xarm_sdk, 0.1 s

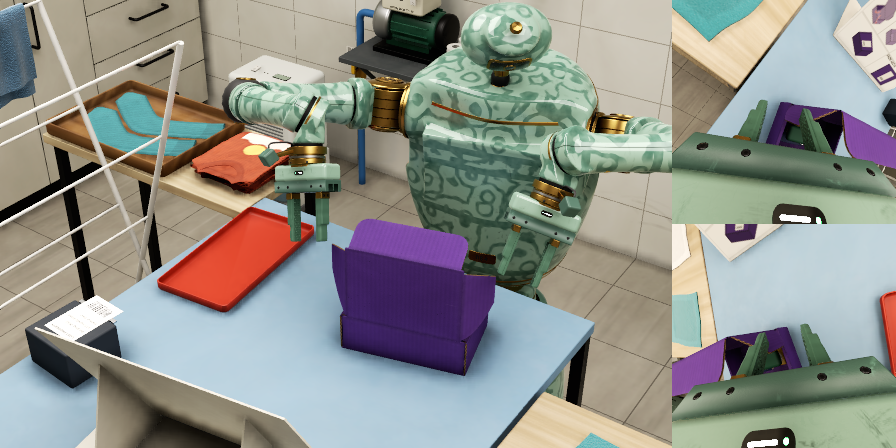R 581 -197 206, 48 21 -85, -12 -94 -30, 46. L 563 172 209, 51 -19 -84, 18 -93 32, 46. Base. Camera 1925 470 1186, -77 -35 -54, -40 92 -2
right.set_servo_cartesian([581.1, -196.9, 206.5, -160.3, -25.6, -16.1])
right.set_gripper_position(355)
left.set_servo_cartesian([563.2, 171.9, 209.0, 159.3, -26.0, 20.6])
left.set_gripper_position(356)
base.move(0.0, 0.0, 0.0)

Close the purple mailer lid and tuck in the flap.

right.set_servo_cartesian([595.9, -198.3, 202.9, -160.4, -16.6, -32.0])
left.set_servo_cartesian([578.1, 174.4, 204.8, 160.0, -16.6, 36.3])
